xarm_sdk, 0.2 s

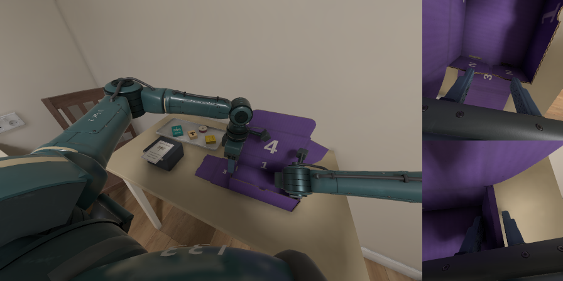R 506 -81 28, 63 -18 -75, 11 -94 32, 32. L 449 136 77, 0 -2 -100, -99 -11 0, 62. Base. Camera 101 41 469, 68 37 -63, 48 -88 0
right.set_servo_cartesian([505.6, -80.9, 27.7, 157.0, -35.3, 20.5])
right.set_gripper_position(248)
left.set_servo_cartesian([448.9, 135.6, 76.5, 179.9, -1.0, -83.9])
left.set_gripper_position(478)
base.move(0.0, 0.0, 0.0)

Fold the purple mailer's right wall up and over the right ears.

right.set_servo_cartesian([507.0, -83.3, 8.6, 155.9, -35.5, 20.5])
right.set_gripper_position(242)
left.set_servo_cartesian([448.8, 137.3, 69.5, 179.7, -0.6, -83.8])
left.set_gripper_position(477)
